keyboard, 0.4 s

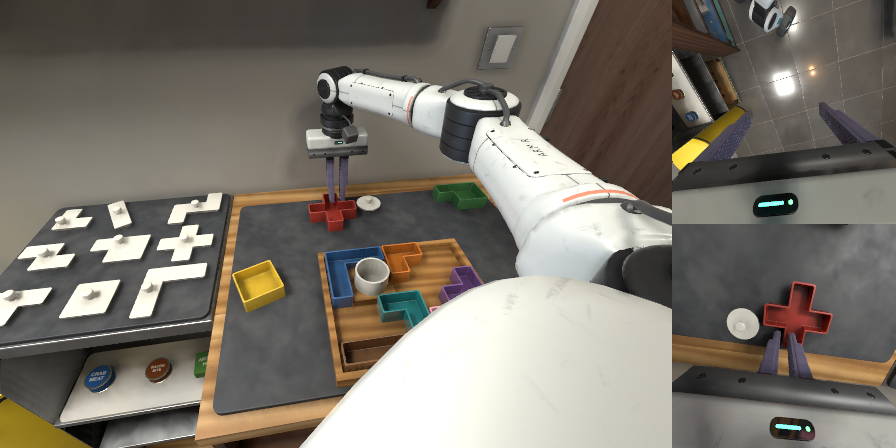R 2 435 629, 0 100 0, -99 0 -15, 14. L -467 351 -223, -1 100 0, 2 0 -100, 128. Base. Head -48 40. Camera 477, 0 64 77, 100 0 0

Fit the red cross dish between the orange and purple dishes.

R> x14
